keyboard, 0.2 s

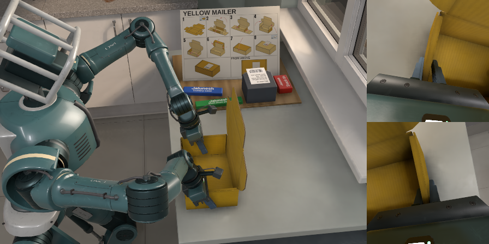R 39 1035 838, 43 90 3, 6 0 -100, 9. L 23 1026 1077, 33 94 0, 6 -2 -100, 20. Base. Camera 1056, -3 64 77, 100 5 0

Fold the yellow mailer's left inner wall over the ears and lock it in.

R> x3 L> a1 r1 l5 x7
